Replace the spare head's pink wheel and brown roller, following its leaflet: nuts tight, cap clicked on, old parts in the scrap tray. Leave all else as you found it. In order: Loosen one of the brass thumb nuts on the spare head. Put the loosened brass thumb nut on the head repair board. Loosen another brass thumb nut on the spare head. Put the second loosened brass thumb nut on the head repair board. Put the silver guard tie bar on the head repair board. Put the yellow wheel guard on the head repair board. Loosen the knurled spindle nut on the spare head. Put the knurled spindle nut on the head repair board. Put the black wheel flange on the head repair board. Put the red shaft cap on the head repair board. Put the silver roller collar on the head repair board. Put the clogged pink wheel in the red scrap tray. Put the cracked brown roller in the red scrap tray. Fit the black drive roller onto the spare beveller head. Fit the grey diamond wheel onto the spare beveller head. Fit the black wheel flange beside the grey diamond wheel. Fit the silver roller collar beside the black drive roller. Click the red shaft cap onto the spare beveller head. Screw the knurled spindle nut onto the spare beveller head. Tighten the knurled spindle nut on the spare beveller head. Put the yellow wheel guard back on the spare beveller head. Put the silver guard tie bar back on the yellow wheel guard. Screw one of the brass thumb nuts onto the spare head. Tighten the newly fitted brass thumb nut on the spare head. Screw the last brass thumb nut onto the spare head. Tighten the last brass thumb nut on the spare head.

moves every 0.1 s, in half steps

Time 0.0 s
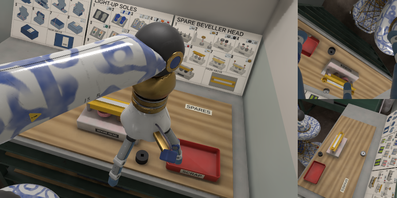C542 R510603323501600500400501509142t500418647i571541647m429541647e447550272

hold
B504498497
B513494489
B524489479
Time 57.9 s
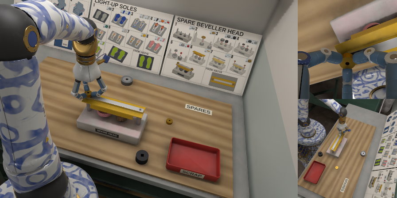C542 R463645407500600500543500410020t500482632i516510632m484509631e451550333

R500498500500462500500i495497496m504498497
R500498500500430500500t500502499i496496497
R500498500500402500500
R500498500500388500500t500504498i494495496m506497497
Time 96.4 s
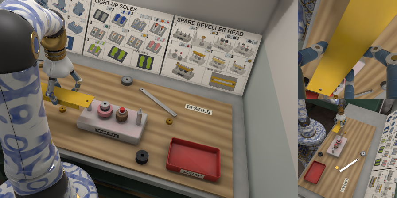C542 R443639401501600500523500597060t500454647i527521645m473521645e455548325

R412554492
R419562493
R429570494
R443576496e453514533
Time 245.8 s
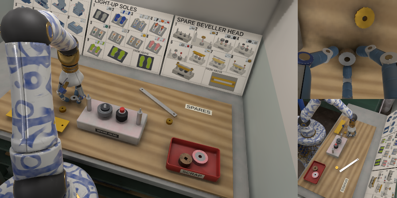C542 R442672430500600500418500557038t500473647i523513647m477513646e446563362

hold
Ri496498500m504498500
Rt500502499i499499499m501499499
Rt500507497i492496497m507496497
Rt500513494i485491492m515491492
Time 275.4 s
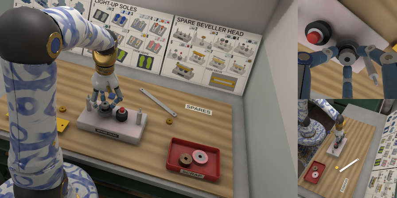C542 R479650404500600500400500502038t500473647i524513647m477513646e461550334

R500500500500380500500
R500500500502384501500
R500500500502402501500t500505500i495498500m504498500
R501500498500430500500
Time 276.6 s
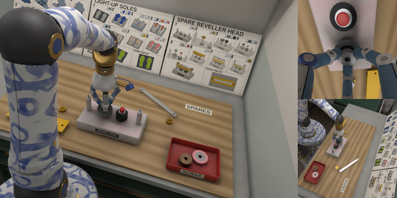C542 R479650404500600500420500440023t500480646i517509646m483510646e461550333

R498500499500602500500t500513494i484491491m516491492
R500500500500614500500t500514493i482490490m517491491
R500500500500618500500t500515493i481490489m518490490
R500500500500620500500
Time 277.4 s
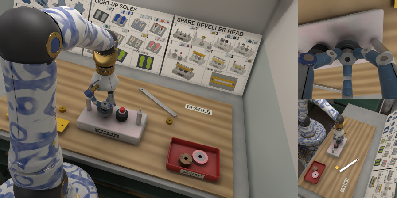C542 R479650404500600500450500587023t500481646i517509646m483510646e460550334

R500500500500618500500
R500500500500610500500
R498498499500594500500
R500500500500578500500t500515493i480489489m518490490
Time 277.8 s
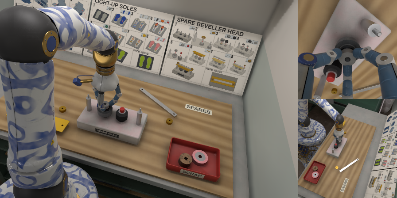C542 R479650404500600500522500598023t500481646i517509646m483510646e459550334

R500500500500568500500
R500498500500564500500
R500498500500562500500
R500500500500562500500t500512494i483492491m514490492
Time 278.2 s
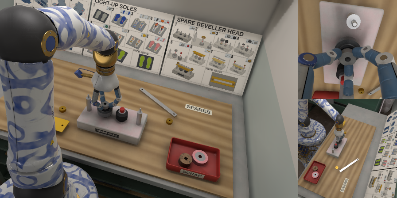C542 R479650404500600500564500577023t500481646i518507646m485512645e459550334

R499500502500562500500t500511496i484495493m511490494
R500498500500562500500t500509496i485498493m509489494
R501498498500562500500t500510496i483500494m509486494
R501500498500548500500t500510495i482501493m509484493
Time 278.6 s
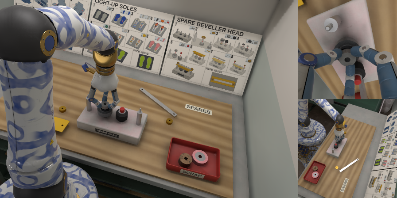C542 R479650404500600500589501546023t500481646i518504645m486515645e458550334

R501500498500526500500t500511495i481502492m509482492
Rm508482492
R501498498t500510496i481504493m506481493
Rt501509496i481505494
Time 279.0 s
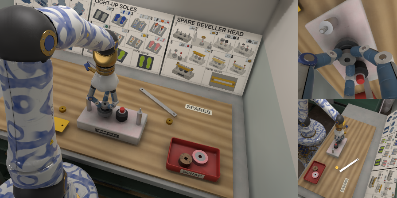C542 R479650404499600500593501536022t500481646i518504645m486514645e458550334

R501498498500510500500t501509496i481506494m505480493
R501498498500526500500t501509496i482506494
R501500498500538500500t501509496
R500500497500544500500
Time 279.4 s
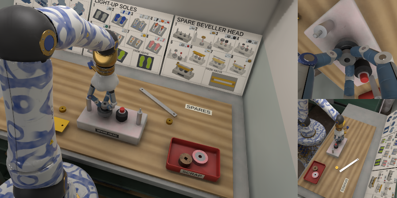C542 R479650404499600500598501518022t500481646i518504645m485514646e458550334

R501498496500536500500t501508496i483506494m505482494
hold
hold
Rt501510496i481507493m506480493
Rt501511495i479507492m508478491
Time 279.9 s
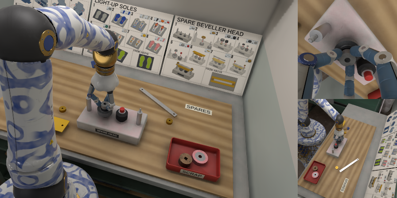C542 R479650404500600500600500507023t500481646i518503645m485514646e458550334

R501498498500512500500t501512495i478507492m508477491
R501498498500528500500t501511495
R501498496500540500500t501511495m508478491
R501500496498546499500t501511495i479507493m507478492
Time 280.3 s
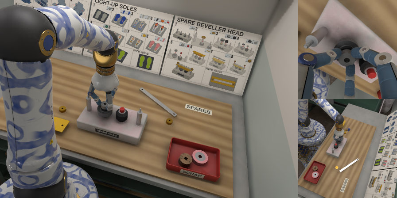C542 R479650404500600501599500487023t500480646i515509645m486515645e458550334

R500500494497536500500t501511495i482504493
R497500495499518502500t501513494i486499493
Rt501512495i486500494
Rt501512494
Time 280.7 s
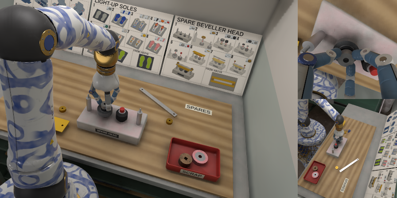C542 R479650404500600501597501475022t500480646i514510645m487515645e458550334

Rt501513494
R497498495498512499500
R497498495500528500500t501514494i485499494m506477492
R497500495499540502500t501514493i485499493
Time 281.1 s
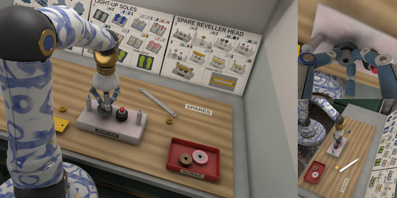C542 R480650404500600501593500463022t500480646i514510645m488516645e458550334

R495500493499544502500t501514494
R494498498500534500500t501513494i490496495m502478493
R493498499500518500500t501513494i494494496m499479494
Rt501512495i494494497m498479495
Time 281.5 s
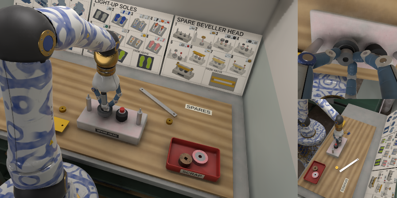C542 R480650404500600501584501446022t500479646i511513644m490516644e458550334

Rt501512495i494495497m498480496
Rt501515493i490492495m504481493
R497500500500510500500t501516492i488489492m509481491
R497500500500526500500t501516492
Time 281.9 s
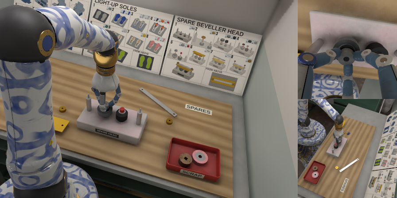C542 R479650403500600501581500442022t500479646i513512645m485511645e457550334

R496500502500538500500t501517492i488489493
R496500502499542502500t501518492i487489492m509480491
R496500502500534500500t501518491i484489491m509479490
R497500503500518500500t501518491m507478490
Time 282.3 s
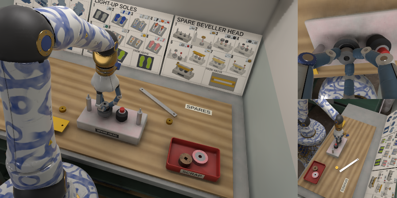C542 R479650403500600500566500424022t500479646i516509645m488512645e457550334

Rt501518491i482491490m505478491
Rt501517492i482492491m504478492
Rt501517492m504479492
Rt501509496i491496496m503490496
Rt500501500i500499500m501500500
Rt500499500i501500500m499500500
Rt500498500i501500500m498500500
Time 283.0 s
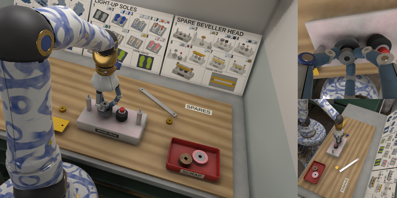C542 R479650403500600500564500423026t500477647i518510646m487515645e457550334

Rt500498500i501501500m497499500
Rt500497500i502501500m497499500
Rt500497500i503502500m496499500
Ri502501500
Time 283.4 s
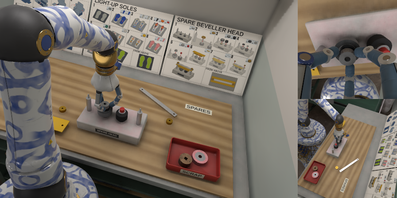C542 R479650404500600500563500423032t500474647i520512646m484515645e457550334

hold
hold
R500492500i502501500m497500501
R500480500m496499501
R498464499500498500500t500495500i506503500m492502501
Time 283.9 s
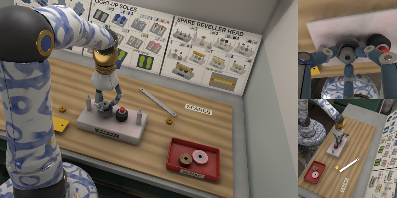C542 R479648404500600500563500423035t500473647i522513646m481514646e457550333

R496454499500494500500t500489500i510506501m488504501
R483450498500482500500t500485500i514508501m485507501
R462452499500466500500t500483500i516509500m483508500
R443464496500444500500t500483500i516509500m484509500
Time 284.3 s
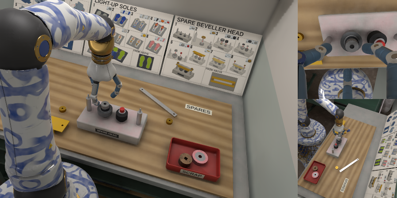C542 R475638403500600501573500432065t500458647i535520647m466520647e458548327

R427482495500424500500t500489500
R419498493499410502500i506504500
R413510491499402502500
R412520492500398500500
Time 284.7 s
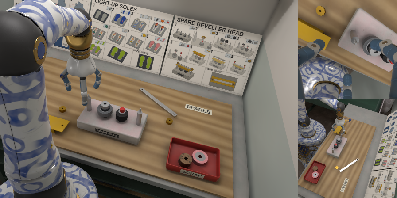C542 R458637402500600500599500488089t500448647i545526647m455526647e457548324

R413528494500398500500m499500500
R414532492499400502500
R417534492499398502500
R419538493500398503500
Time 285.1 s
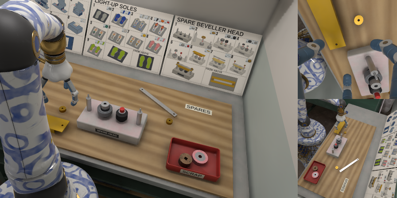C542 R440643400500600500581500559089t500448647i546527647m454526647e454548327

R421542493500402503500
R427542493502416501500
R434542494502436501500e469508524
R449540495500460500500
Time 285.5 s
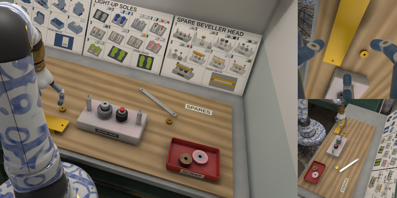C542 R424652398500600500532500595089t500447647i546527647m454526647e449550332

R466534497500480500500
R483522498
hold
hold
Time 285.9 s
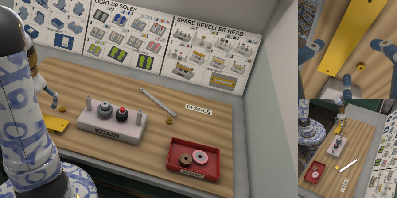C542 R419658398501600500523500597089t500447647i546527647m454526647e445551335

hold
R500514500500500503500
R500528500
R500540500
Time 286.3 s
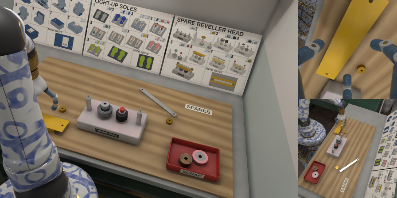C542 R419660398500600500523500597089t500447647i546527647m454526647e445551336

R500544500
R501542498
R501532498502498501500
R500524500
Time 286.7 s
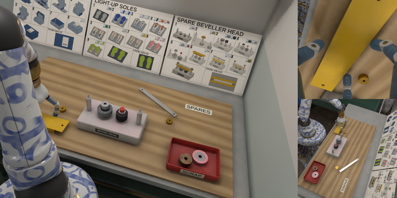C542 R419669398499600500523500597089t500447647i546527647m454526647e442553340

R500518500
R500510500
hold
hold
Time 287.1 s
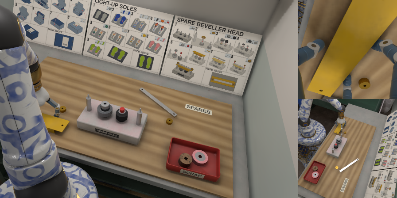C542 R419672398499600500523500597089t500447647i546527647m454526647e441554342

Rt500503500i498499500m502499500
Rt500508500i493496500m507496500
Rt500512500i490494500m510494500
Rt500512500i490494500m510494500
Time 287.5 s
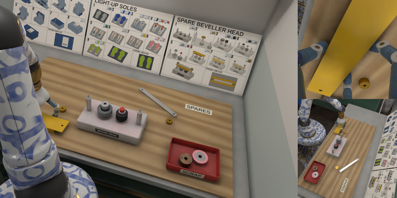C542 R419671398499600500523500597077t500454647i541524647m459524647e441554342

Rt500501500i494496500m501500500
Rt500505499i496496499m504496499
Rt500511497i491492497m510491497
Rt500516497i486489496m515488496
Ri488489496
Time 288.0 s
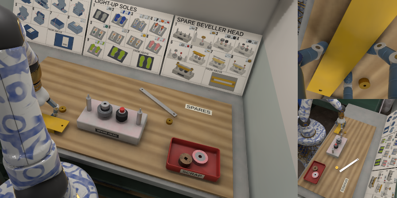C542 R419672398499600500523500597068t500455647i534522646m466522646e441554342

Rt500519496i489488497m511488497
Rt500517497i493488498m507488498
Ri495488498m505488498
hold
R500498500i496486497m504486497
R500484500
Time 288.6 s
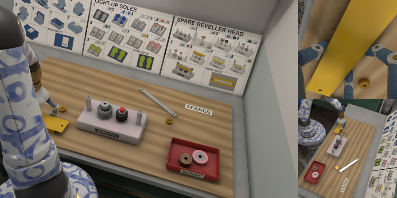C542 R419671398499600500523500597063t500455647i530521646m470521646e441554342

R503464500
R508442499i498487498m503487498
R516428503
R533416507t500519496i499487498m502487498
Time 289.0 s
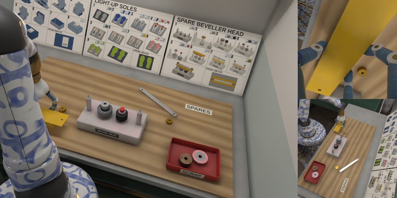C542 R420663398499600500522500597063t500453647i531520645m470520645e446551335

R549412513
R568418516i489492496m511492496
R581428519
R592440521
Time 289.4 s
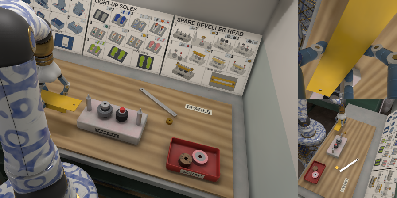C542 R434643401498600501522500597061t500454647i528521645m472521645e453549328

R600452522i493490497m508489497
R604464523
R605472525i495489498m506488498
R608480525
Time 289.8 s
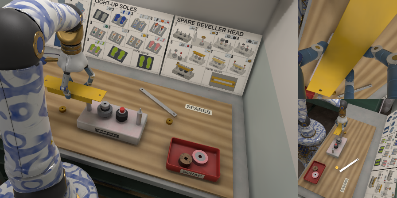C542 R455635406498600500522500597060t500455647i527521645m473521645e456549328

R608488525
R608498525i495488497m505487497
R604506523
R591512520
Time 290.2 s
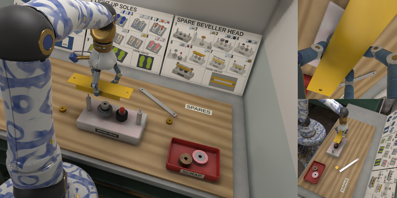C542 R478634411498600500522501597060t500454647i527521645m473521645e458550336

R574518516
R551524512
R530524508i496488498m504487497
R513514503
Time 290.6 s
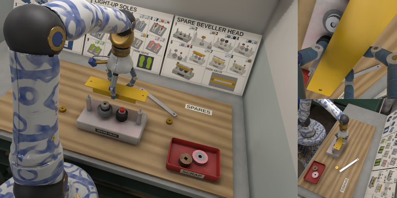C542 R490639414498600500522501597060t500454647i527521645m473521645e459552343

hold
hold
hold
hold
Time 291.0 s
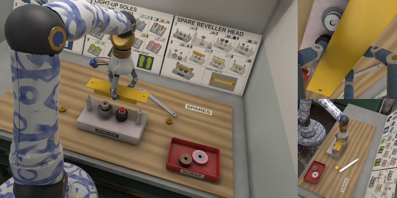C542 R490640414499600500523500597060t500454647i527520645m473521645e459553343

R496506486500500497500i497488498m503487497
R494512471
R490514460
R490512460
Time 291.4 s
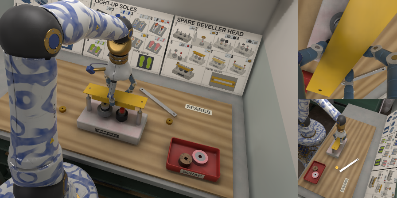C542 R489642408500600500523500597060t500454647i528520645m472520645e459551338

R492512469
R496512480i498487498
R499514492
R500514497
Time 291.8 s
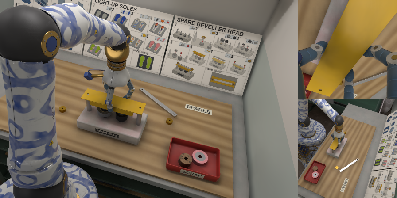C542 R488645405500600500523500597060t500454647i528520645m472520645e459550335

R500510500i498488498m502487498
hold
hold
hold
R498506499
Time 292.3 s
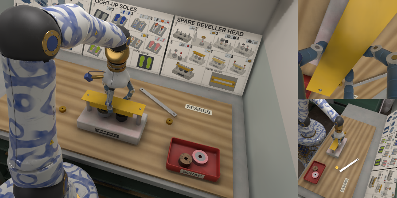C542 R488646405500600500523500597061t500454647i528520645m472520645e459550336

R498512499
R500514500i499487498
R500512500
R498508499
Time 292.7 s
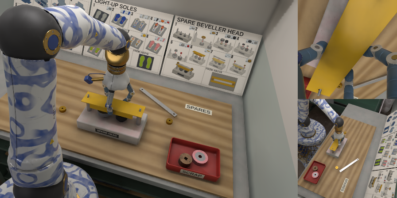C542 R488649405500600500523500597061t500454647i528520645m472520645e459551337

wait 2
Rt500514498i497495499m504494499
Rt500505500i500497500m500497500
Rt500499500i501500500m499500500
R500500500t500498500i502500500m499500500
Rt500498500i503500500m498500500
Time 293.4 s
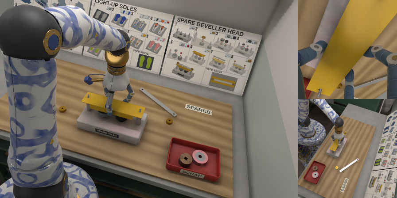C542 R488649405500600500522500597064t500452647i528522645m471522645e459551337

Rt500498500i503500500m497500500
Rt500495500i508502500m492502500
Rt500494500i515505501m485505501
Rt500497500i515504501m485504501
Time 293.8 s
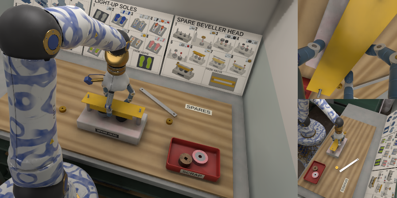C542 R488649405500600500523500597072t500448647i533523645m467523646e459551337

Rt500501500i508502501m492502501
R500498500t500504500m498500500
R500484500m501499500
R500468500i499499500
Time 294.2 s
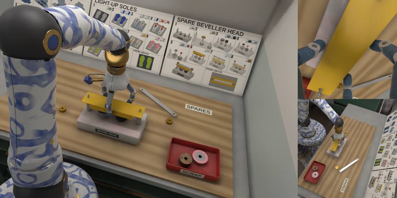C542 R488649405500600500523500597086t500449647i544526646m456526647e459550337

R500460500
R500460500
R500474500
hold
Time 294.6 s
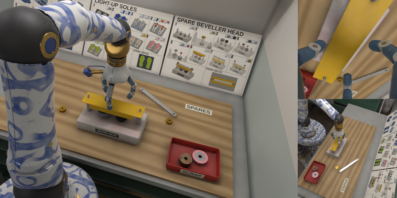C542 R488641405500600500523500597084t500450647i543525646m457525647e460550333

hold
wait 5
Rt500499500i501501500m499501500
Rt500491502i508505502m492504502
Rt500480502i518510502m482510502
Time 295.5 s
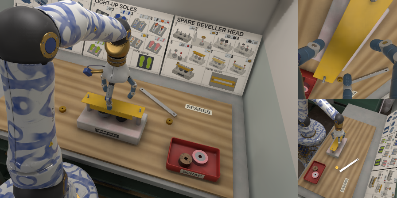C542 R488641405500600500523500597095t500444648i548528648m452528648e460550333

Rt500476500i524513500m476513500
Rt500480498i520511498m480511498
Rt500487498
hold
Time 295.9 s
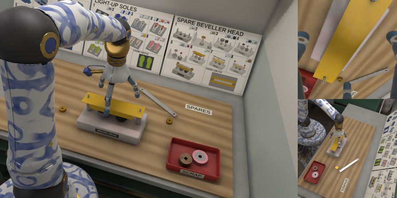C542 R488641405500600500523500597142t500421647i569540647m430540647e460550333

Rt500497499
hold
R502496501t500511500i495497500m505498500
R505490504t500513500i490494500m510495500
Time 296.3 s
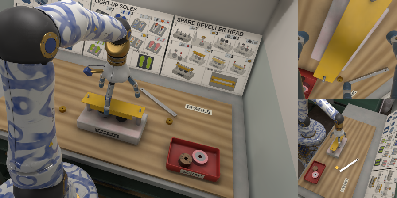C542 R488640405500600500523500597139t500425647i568539647m432539647e460550334

R511486509t500512500i490494500m510495500
R518486516t500507499i490495499m509495499
R527490521500504500500t500505500i490495500m509495500
R533494526500506500500t500504500i490494500m509494500
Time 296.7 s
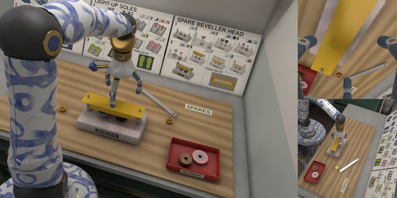C542 R491638408500600500524500597115t500435647i556532646m443533647e460550337

R538500530500510500500t500505500i489494500m510494500e499514544
R544504535501514498500t500506500i490494500m510494500
R548508539501516498500t500507500i490494500m510494500
R550510540501516498500t500508500i490494498m510494500
